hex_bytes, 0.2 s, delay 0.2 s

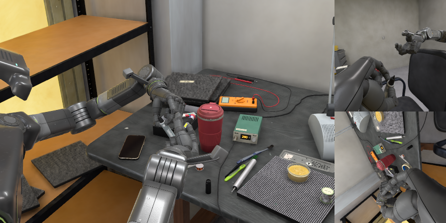R 18 442 777, -6 -35 93, 35 87 35, 33, tips 15 23 124, 24 71 126, 6 71 125, -10 40 66, -22 39 60. L -29 542 937, -8 65 -76, -67 53 53, 5, tips 18 -33 106, 19 -60 108, 6 -45 63, -10 -42 56, -22 -41 51. Camera 1546, -2 46 89, 100 4 0

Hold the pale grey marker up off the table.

800800800800800800A5F8008008008008008008008008008008008008008008008D57157E68BA9847ADFFF800800800800800800800800800800800800800800800
